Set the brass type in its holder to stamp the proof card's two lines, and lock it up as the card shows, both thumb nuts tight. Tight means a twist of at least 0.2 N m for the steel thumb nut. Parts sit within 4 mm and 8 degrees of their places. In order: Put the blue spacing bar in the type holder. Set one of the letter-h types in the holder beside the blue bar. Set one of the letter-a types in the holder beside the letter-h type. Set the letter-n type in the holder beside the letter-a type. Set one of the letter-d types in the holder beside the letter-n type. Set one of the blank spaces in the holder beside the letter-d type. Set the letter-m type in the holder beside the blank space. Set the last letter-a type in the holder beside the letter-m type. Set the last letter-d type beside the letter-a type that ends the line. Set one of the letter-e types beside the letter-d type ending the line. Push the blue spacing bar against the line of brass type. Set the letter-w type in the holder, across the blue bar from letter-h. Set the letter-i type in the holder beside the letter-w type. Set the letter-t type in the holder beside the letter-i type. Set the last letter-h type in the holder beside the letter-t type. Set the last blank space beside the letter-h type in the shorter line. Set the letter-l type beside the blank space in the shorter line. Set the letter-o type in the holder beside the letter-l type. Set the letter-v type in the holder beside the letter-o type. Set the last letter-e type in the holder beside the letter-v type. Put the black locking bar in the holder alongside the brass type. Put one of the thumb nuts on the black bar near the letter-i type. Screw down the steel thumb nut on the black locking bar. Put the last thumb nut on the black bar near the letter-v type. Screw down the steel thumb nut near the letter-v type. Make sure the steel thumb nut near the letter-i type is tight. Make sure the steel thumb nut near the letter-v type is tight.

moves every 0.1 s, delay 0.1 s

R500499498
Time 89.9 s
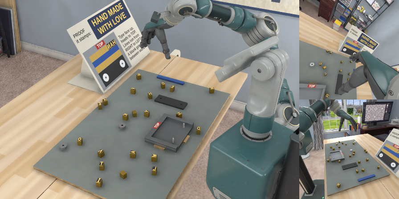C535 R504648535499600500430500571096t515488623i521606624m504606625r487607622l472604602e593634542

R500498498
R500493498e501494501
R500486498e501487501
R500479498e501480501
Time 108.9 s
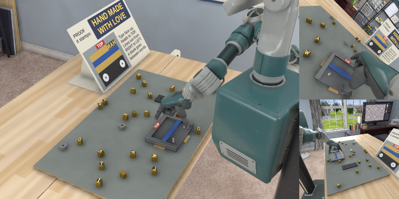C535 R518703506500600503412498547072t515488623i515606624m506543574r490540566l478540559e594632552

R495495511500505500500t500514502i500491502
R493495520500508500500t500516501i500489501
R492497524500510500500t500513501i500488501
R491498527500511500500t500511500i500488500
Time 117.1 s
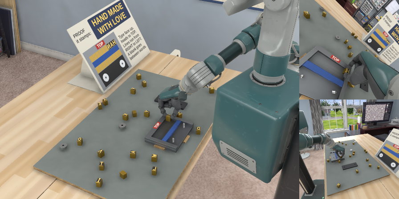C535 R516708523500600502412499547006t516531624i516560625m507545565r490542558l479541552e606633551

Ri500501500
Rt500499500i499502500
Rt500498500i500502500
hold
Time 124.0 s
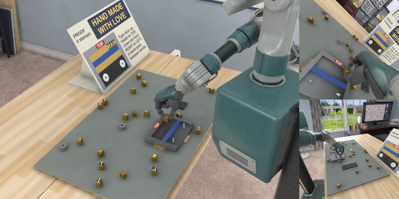C535 R514706519502600501412501548006t515531624i516560625m507544565r490542557l478541552e601633552

R501505500
R501502501
R501500501
hold
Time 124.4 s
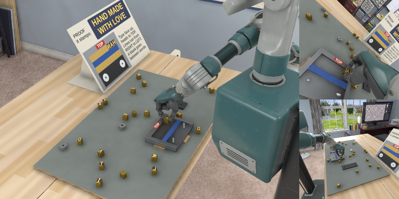C535 R514708520502600501412501548006t515531624i516560625m507544565r490542557l478541552e601634552

hold
hold
Rt500503499i500497499
Rt500501500i500500501
Rt500499500i500501500
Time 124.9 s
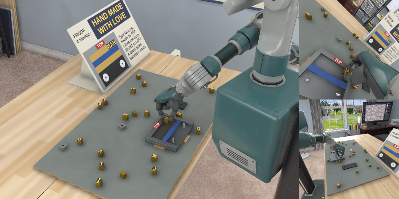C535 R514708520502600501412501548007t515531624i516560625m507544565r490542557l478541552e602634552

Rt500498500i500502500
hold
hold
R500499498i500502500m500500502r500500501l500499501
R500497498m500501504r500500502l501498503
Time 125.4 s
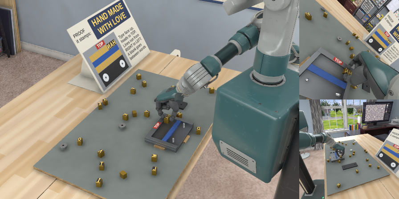C535 R515708520502600501412501548010t515529624i516562625m507544565r490542557l478541552e602634552

R500492498i499502500m500500504r500499506l501498503
R500487498m500500504l500499505
R502485501500505500500t499496500i499504500r500500504
R507486506500513500500t500496500i500504500m500500502r500500502l500500503
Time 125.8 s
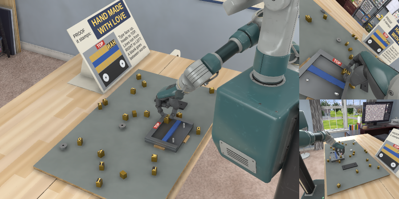C535 R515706520502600501412501548011t515529624i515565625m507544569r490541562l479539556e602633552

R512489513500522500500m500500502r500500502e506495500
R518493519500529500500m500500502l501500502e505497499
R522496523501533500500m499500502
R524498525501535500500m499500502r500499501
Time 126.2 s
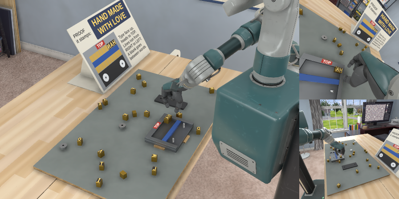C535 R520701526502600500433501574016t515525624i515569625m507544572r490541565l479539559e604631552

R524499525501536500500
R523500525501536500500
R523500525501535500500m500500501
R524500525501535500500
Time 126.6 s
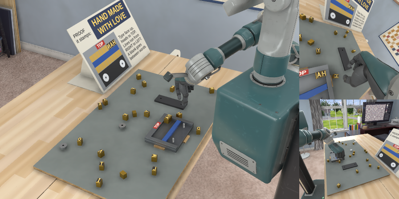C535 R530701537501600500477500597017t515525624i515569625m506544573r490540566l479539560e606632551

R524500525500536500500
R524500524500536500500e504499500
R523499525501535500500e503499499
R523499525501535500500
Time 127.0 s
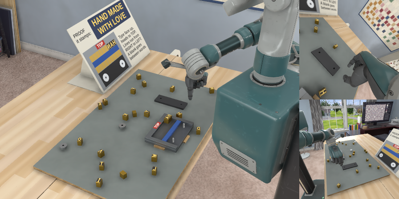C535 R540701548500600499527501596017t515525624i515569625m506544574r490540566l479539560e608633551

R523499524501535500500
R524499524501535499500
R524500524500535499500
R523500525500535500500
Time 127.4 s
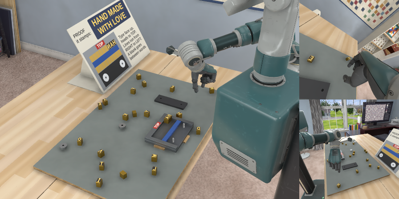C535 R549701559500600500570500572017t515525624i515569625m506544574r490540566l479539560e611634551

R523500525501535500500
R523502525501535500500
R520505520501531500500
R513508513501523500500
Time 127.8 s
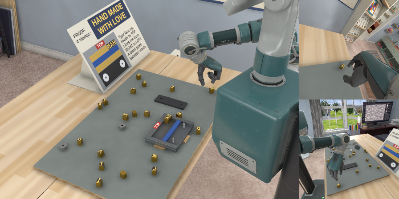C535 R559702569500600500596500529017t515525624i515569625m506544574r490540566l479539560e613636550

R506507506500514500500
R502504501500506500500
hold
hold
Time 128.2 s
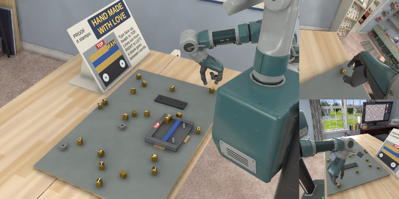C535 R561704572500600500599500512017t515525624i515569625m506544574r490540566l479539560e613637550

hold
R504508499500501500500e500500500
R507516500500502500500e501497500
R506519500
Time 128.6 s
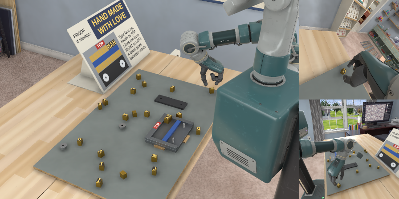C535 R562706572500600500599500511017t515525624i515569625m506544574r490540566l479539560e613637550

R502514499
R500508498
hold
hold
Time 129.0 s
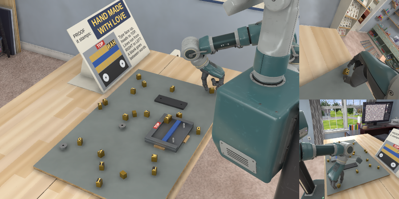C535 R563712573500600500599500510017t515525624i515569625m506544574r490540566l479539560e613638550

Rt500501500i500498500
Rt500507500i500492500
Rt500501500i500499500
Rt500506499i500494499m500500498r500500498l500500498
Rt500502500i500497500m500500501r500500501l500499500
Rr500500501l500499500
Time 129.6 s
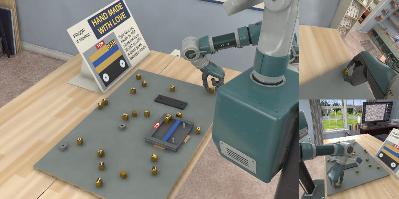C535 R563712573500600500599500510011t515528624i516565625m506544574r490540566l479539559e613638550

Rt500502501i500497501m500500501r500500501l500500501
Rt499500500i500499499
Rt500504499i500495498m500500498r500501498l500501498
Rt501505498i501494497m500500497r500500497l501500497
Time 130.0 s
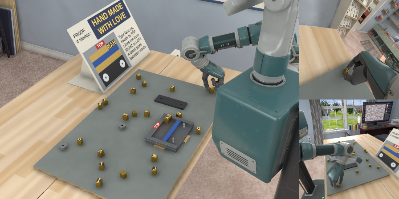C535 R563711573500600500599500510007t515530624i516561626m506544574r490540566l479539560e613638550

Rt501507498r500500497l501500497
Ri501495499m500500497r500500497l501500497
Rm500500497r500500497
Rm500500497r500500497l500500498
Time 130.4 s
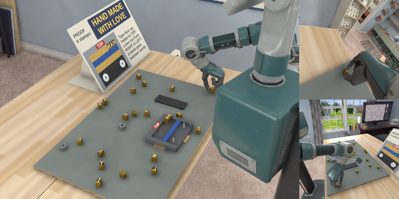C535 R563712573500600500599500510006t515531624i516560625m506544571r490540563l479539556e613638550

Rm500500497r500500497l500500498
R500497498
R500486498m500500497r500501498l500501498e499489501
R498474497
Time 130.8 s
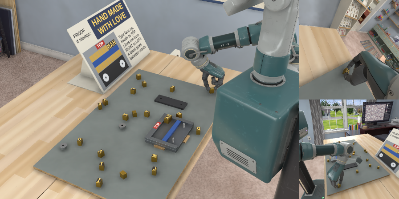C535 R563711573500600500599500511006t515531624i516560625m506544568r490540559l479539554e613638550

R490468487500504500500
R480470475500508500500m500500498r499501499l500501499
R470480465500511499500
R465491460500511499500
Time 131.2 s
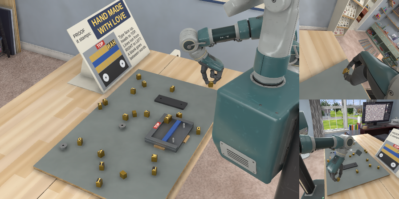C535 R561702570499600500600501507006t515531624i516560625m506544566r491541558l479540552e611633551

R464498457499511499500
R464500457499512500500
R464500457499512501500
R464500457499512501500
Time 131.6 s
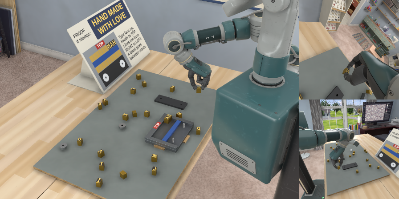C535 R545698552500600500599500489006t515531624i516560625m506544564r490542558l478541552e598634552

R463500457499511500500
R463500457499512500500
R463500457500512500500
R464501457500512501500
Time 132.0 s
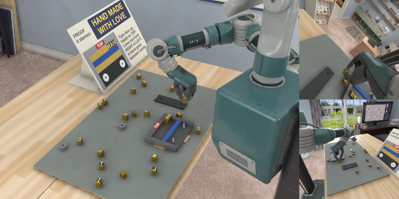C535 R532698537501600499597499475006t515531624i516560625m506544564r490542558l478541552e582637551

R464504457499511501500
R467508460499511501500
R476513471500509500500
R487517484500506500500
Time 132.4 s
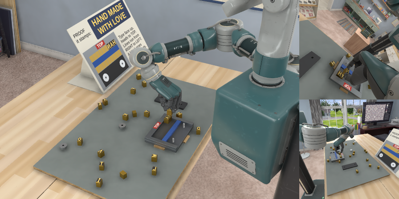C535 R516700518500600499591499458006t515531624i516560625m506544564r490542558l478541552e567641547

R495512494500503501500
hold
R500500498
Re489448498
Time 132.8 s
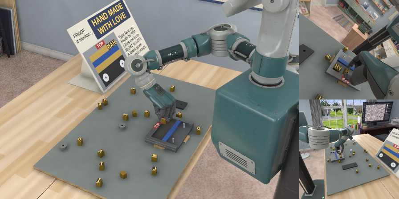C535 R512704514500600499588499452006t515531624i516560625m506544564r490542558l478541552e564644545

Re489448498
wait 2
R503503502
R504507506501501499500e501496501
R504509505e501494501
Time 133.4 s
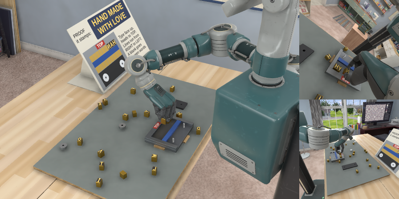C535 R512705514500600499588500453006t515531624i516560625m506544564r490542558l478541552e564644545

R501507502e498493500
R500504500e499495500
R500501501e498493500
R501499501
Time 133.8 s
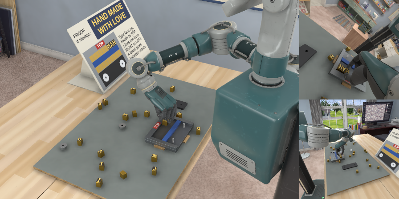C535 R513708516501600499588499452006t515531624i516560625m506544564r490542558l478541552e564642545

hold
hold
R500500499
Rt501504499i500496499r500501500
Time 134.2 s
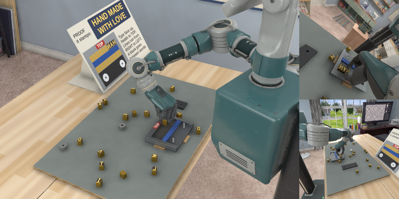C535 R513708517500600499588499452006t515531624i516560625m506544564r490542558l478541552e564640545

Rt500501500i500499500r500501500
Rt500499500i500501500r500499500
Rt500498500i500501500r500499500
Ri500501500
